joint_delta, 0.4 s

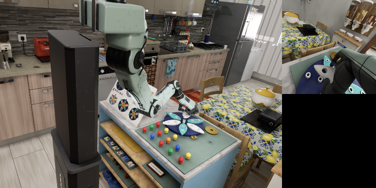R joints -25 33 66 -35 -78 88, 763 193 89, 25 17 -95, 56 -83 0, 29, tips 22 23 131, 22 89 131, 8 54 77, -13 52 68. Torso joints 753. Base. Camera -307 -632 812, 55 72 -43, 82 -56 11

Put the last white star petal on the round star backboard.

R491572336500611512485t500508498i501492498m500500500r500500500
